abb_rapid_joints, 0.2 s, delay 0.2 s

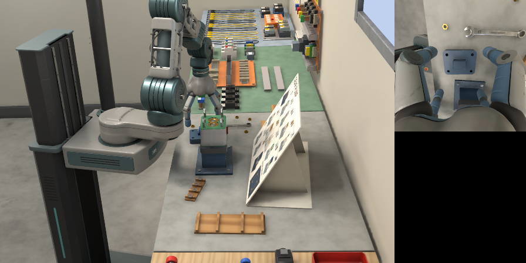R joints 6 -89 10 129 0 41 112, 259 275 895, 0 -1 -100, 88 -48 0, 134, tips 0 -77 157, 76 0 157, 0 76 157, -76 0 157. Torso joints 584. Base. Camera 767 -1436 1713, -27 86 -44, 96 27 -5
MoveAbsJ [6.0,-89.5,9.7,129.2,0.1,41.4,111.8], vmax, fine, tool0;
g_MoveTo 134.0;
Set_thumb [0.0,-76.7,157.0];
Set_index [76.1,0.0,157.3];
Set_middle [0.0,76.4,157.3];
Set_ring [-75.9,0.0,157.4];
Set_torso [584.4];
Set_base [0.0,0.0,0.0];

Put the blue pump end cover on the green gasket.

MoveAbsJ [6.5,-89.9,14.6,130.5,0.0,34.5,111.8], vmax, fine, tool0;
g_MoveTo 134.1;
Set_thumb [0.0,-76.9,157.0];
Set_index [76.4,0.0,157.2];
Set_middle [0.0,76.7,157.2];
Set_ring [-76.3,0.0,157.3];
